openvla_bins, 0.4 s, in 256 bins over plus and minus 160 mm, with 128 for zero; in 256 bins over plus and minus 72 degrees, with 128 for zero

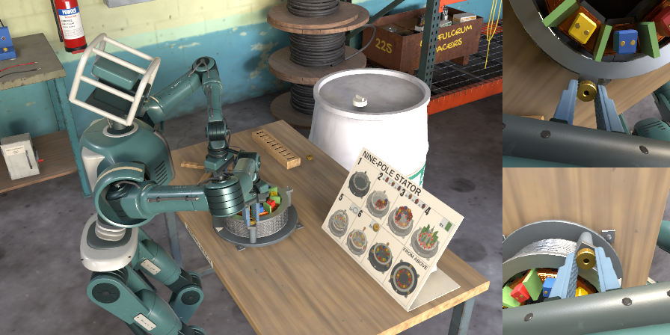R 1 161 1687, 5 85 53, -79 35 -50, 24. L -101 59 1861, 5 85 53, -51 48 -71, 24. Base. Camera 1130, -5 -85 -53

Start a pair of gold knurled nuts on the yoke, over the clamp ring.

128 128 128 132 203 175 0 128 128 128 133 203 176 1 128 128 128
